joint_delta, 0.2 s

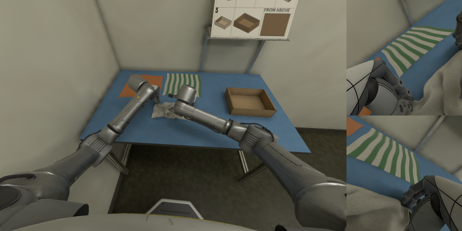R joints 50 18 -60 85 13 -89 85, 706 -36 820, 2 -1 -100, 95 -32 2, 58, tips 13 14 134, 25 88 136, 6 88 135, -11 88 132. L joints 34 21 -25 93 25 -76 26, 723 161 839, -2 -10 -99, -98 21 0, 0, tips 17 -40 133, 26 -52 135, 5 -49 135, -11 -51 132. Torso joints 721. Base. Head 5 50. Camera 133 7 1415, 64 6 -77, 9 -100 0

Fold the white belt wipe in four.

R498498498494497506501500t500499500i500499500m500500500r500500500 L500500500498501501499500t504465482i492521488m500510494r500500500 B500500500
